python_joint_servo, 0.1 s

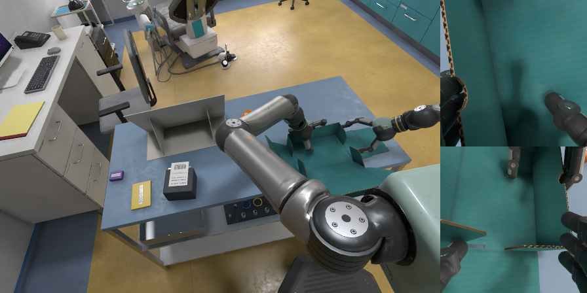R joints 82 63 -108 120 -23 -5 118, 509 -116 87, 34 65 -68, 85 10 52, 95, tips 0 -57 145, 23 55 147, 0 55 147, -23 55 147. L joints 82 29 -102 87 -49 5 132, 578 26 28, 7 -46 -89, -96 22 -19, 64, tips 0 41 144, 23 -41 147, 0 -40 147, -23 -40 147. Torso joints 780. Base. Camera -44 410 893, 62 1 -78, -14 -98 -13
right.servo_j([1.431, 1.103, -1.886, 2.088, -0.395, -0.079, 2.061])
right.gripper.move(0.095)
right.move_thumb(0.000, -0.057, 0.145)
right.move_index(0.023, 0.055, 0.147)
right.move_middle(0.000, 0.055, 0.147)
right.move_ring(-0.023, 0.055, 0.147)
left.servo_j([1.432, 0.513, -1.775, 1.515, -0.852, 0.095, 2.303])
left.gripper.move(0.064)
left.move_thumb(0.000, 0.041, 0.144)
left.move_index(0.023, -0.041, 0.147)
left.move_middle(0.000, -0.040, 0.147)
left.move_ring(-0.023, -0.040, 0.147)
torso.move(0.780)
base.move(0.000, 0.000, 0.000)

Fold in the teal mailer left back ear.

right.servo_j([1.418, 1.044, -1.874, 2.111, -0.419, -0.145, 2.117])
right.move_index(0.023, 0.056, 0.147)
right.move_middle(0.000, 0.056, 0.147)
right.move_ring(-0.023, 0.056, 0.147)
left.servo_j([1.400, 0.521, -1.789, 1.528, -0.801, 0.040, 2.278])
left.gripper.move(0.070)
left.move_thumb(0.000, 0.047, 0.146)
left.move_index(0.023, -0.037, 0.147)
torso.move(0.779)
